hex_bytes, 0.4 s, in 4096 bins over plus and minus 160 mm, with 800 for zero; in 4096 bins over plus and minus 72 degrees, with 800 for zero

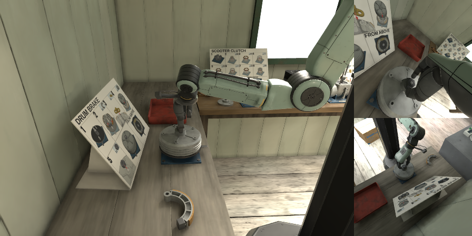R 12 443 806, 0 100 0, -4 0 100, 21, tips 19 28 149, 20 83 150, 8 53 90, -14 48 80. Camera 575, 0 45 89, 100 0 0

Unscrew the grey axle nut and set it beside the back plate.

800800800800800800E078028428008027C8800800800800800800800
